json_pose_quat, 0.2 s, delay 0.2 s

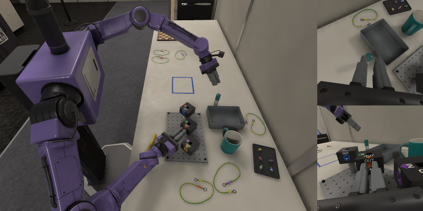R 491 -154 82, 82 57 0, 57 -82 6, 11. L 726 82 168, 38 -52 -76, -81 -58 -1, 17. Base. Camera 346 -591 756, 6 68 -73, 99 -12 -3
{"right": {"position": [0.491, -0.154, 0.082], "rotation": [0.192, -0.669, -0.231, -0.680], "gripper": 0.011}, "left": {"position": [0.726, 0.082, 0.168], "rotation": [0.155, 0.834, -0.431, 0.307], "gripper": 0.017}, "base": [0.000, 0.000, 0.000]}

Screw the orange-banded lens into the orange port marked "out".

{"right": {"position": [0.492, -0.153, 0.082], "rotation": [0.499, -0.698, 0.123, -0.498], "gripper": 0.008}}
